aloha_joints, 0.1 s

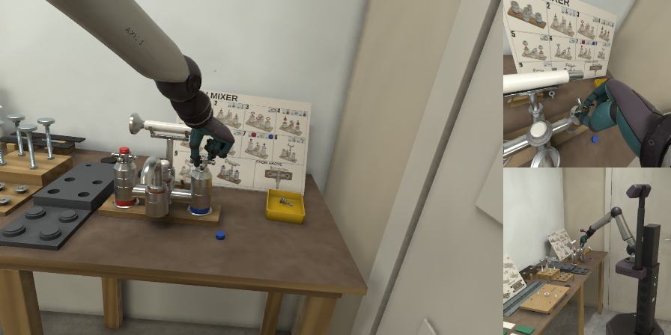R joints -17 27 -25 98 21 17 12, 642 -12 154, 15 21 -97, 89 -45 3, 8, tips 15 30 124, 16 62 125, 7 45 63, -10 43 56, -22 42 51. Torso joints 605. Base. Camera 35 -284 407, 90 23 -36, 29 -95 12
[-0.293, 0.471, -0.431, 1.706, 0.369, 0.294, 0.216, 0.09, 0.015, 0.030, 0.124, 0.016, 0.062, 0.125, 0.007, 0.045, 0.063, -0.010, 0.043, 0.056, -0.022, 0.042, 0.051, 0.605, 0.000, 0.000, 0.000]

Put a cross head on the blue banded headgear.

[-0.279, 0.481, -0.414, 1.713, 0.377, 0.275, 0.207, 0.00, 0.017, 0.046, 0.119, 0.018, 0.046, 0.120, 0.007, 0.045, 0.063, -0.010, 0.043, 0.056, -0.021, 0.041, 0.051, 0.605, 0.000, 0.000, 0.000]
